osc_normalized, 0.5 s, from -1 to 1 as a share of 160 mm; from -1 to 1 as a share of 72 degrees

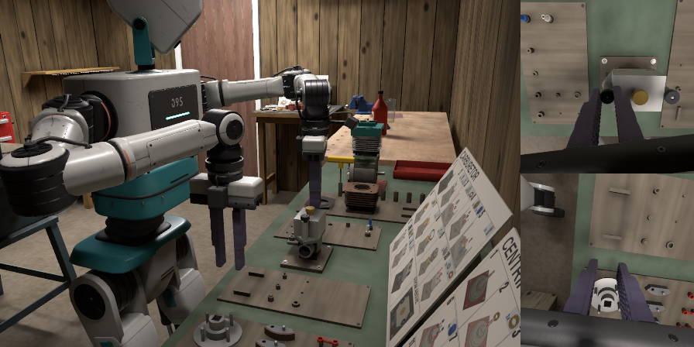R 385 -215 95, 0 0 -100, 100 3 0, 29. L 473 73 127, 0 0 -100, 18 -98 0, 19. Base. Camera 732 -863 480, -38 88 -28, 92 39 -3

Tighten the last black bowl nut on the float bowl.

[0.000, 0.000, 0.000, 0.000, 0.000, 0.000, 0.55, 0.005, 0.004, -0.001, 0.000, 0.000, -0.798, 0.86, 0.000, 0.000, 0.000]
